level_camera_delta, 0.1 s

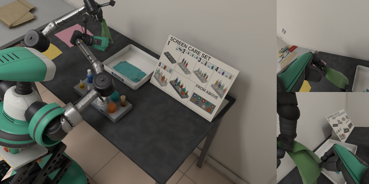R -166 959 1241, 28 64 72, 94 -2 -35, 0, tips 13 40 126, 21 52 126, 4 48 126, -12 47 121, -28 49 109. L -204 833 1274, 10 98 19, 18 17 -97, 0, tips 15 -44 123, 21 -56 125, 4 -52 124, -13 -50 122, -28 -52 109. Base. Camera 1124, 1 75 66, 100 -1 0

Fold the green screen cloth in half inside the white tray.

Rt503521493i499487495m501495498r500500500l500500500 L500500500500500500500t502491497i499508497m500501500r500500500l500500500 B500500500
